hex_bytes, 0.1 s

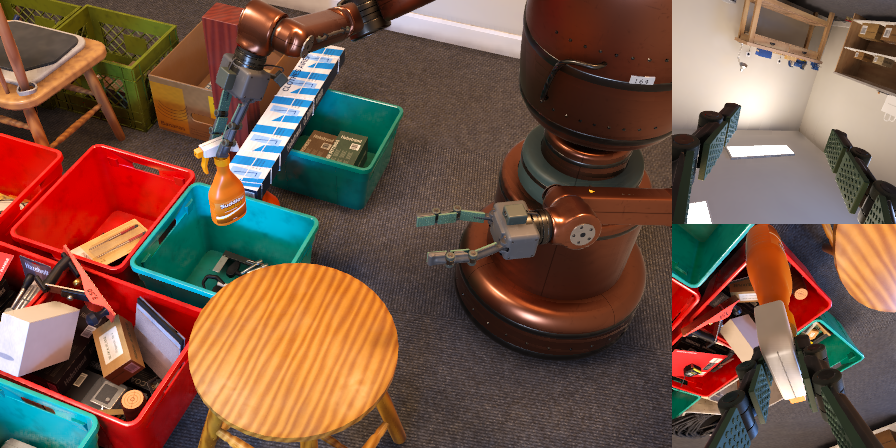R -240 1019 1211, -37 88 -30, 62 -1 -78, 23. L 172 994 921, -99 0 -14, 14 0 -99, 82. Camera 1776, 0 72 69, 100 0 0

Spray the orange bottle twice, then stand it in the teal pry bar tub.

7E56DD83185E80A8A6E8A800800800800800800688
